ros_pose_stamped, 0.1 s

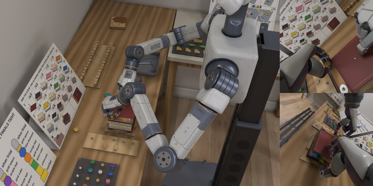R 449 -24 70, 1 18 -98, 9 98 18, 41, tips 15 8 117, 15 86 118, 6 43 74, -10 40 66, -21 39 60. L 495 124 90, 0 1 -100, -98 19 0, 13, tips 17 -32 124, 24 -60 125, 6 -60 124, -10 -40 61, -21 -40 55. Base. Camera 230 1342 1325, 9 -75 -66, -98 -17 6
right_pose: {position: {x: 0.4491, y: -0.0242, z: 0.0701}, orientation: {x: 0.045, y: 0.995, z: 0.089, w: 0.003}}
right_gripper: {position: 0.0413}
right_thumb: {thumb_x: 0.0152, thumb_y: 0.0083, thumb_z: 0.1172}
right_index: {index_x: 0.0148, index_y: 0.0859, index_z: 0.1179}
right_middle: {middle_x: 0.0061, middle_y: 0.0433, middle_z: 0.0740}
right_ring: {ring_x: -0.0098, ring_y: 0.0403, ring_z: 0.0661}
right_little: {little_x: -0.0215, little_y: 0.0388, little_z: 0.0596}
left_pose: {position: {x: 0.4951, y: 0.1240, z: 0.0897}, orientation: {x: -0.637, y: 0.771, z: 0.002, w: 0.001}}
left_gripper: {position: 0.0127}
left_thumb: {thumb_x: 0.0171, thumb_y: -0.0322, thumb_z: 0.1238}
left_index: {index_x: 0.0236, index_y: -0.0595, index_z: 0.1249}
left_middle: {middle_x: 0.0061, middle_y: -0.0602, middle_z: 0.1243}
left_ring: {ring_x: -0.0097, ring_y: -0.0400, ring_z: 0.0610}
left_little: {little_x: -0.0206, little_y: -0.0399, little_z: 0.0549}
base: {forward: 0.0000, left: 0.0000, turn_left: 0.000}

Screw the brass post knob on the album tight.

right_pose: {position: {x: 0.4491, y: -0.0238, z: 0.0702}, orientation: {x: 0.044, y: 0.995, z: 0.088, w: 0.003}}
right_gripper: {position: 0.0410}
right_thumb: {thumb_x: 0.0149, thumb_y: 0.0086, thumb_z: 0.1175}
right_index: {index_x: 0.0149, index_y: 0.0858, index_z: 0.1180}
right_middle: {middle_x: 0.0061, middle_y: 0.0433, middle_z: 0.0741}
right_ring: {ring_x: -0.0099, ring_y: 0.0403, ring_z: 0.0658}
right_little: {little_x: -0.0213, little_y: 0.0388, little_z: 0.0597}
left_pose: {position: {x: 0.4958, y: 0.1252, z: 0.0907}, orientation: {x: -0.589, y: 0.808, z: 0.002, w: 0.001}}
left_gripper: {position: 0.0006}
left_thumb: {thumb_x: 0.0151, thumb_y: -0.0442, thumb_z: 0.1198}
left_index: {index_x: 0.0226, index_y: -0.0535, index_z: 0.1230}
left_middle: {middle_x: 0.0061, middle_y: -0.0552, middle_z: 0.1223}
left_ring: {ring_x: -0.0097, ring_y: -0.0400, ring_z: 0.0580}
left_little: {little_x: -0.0206, little_y: -0.0399, little_z: 0.0529}
base: {forward: 0.0000, left: 0.0001, turn_left: 0.000}
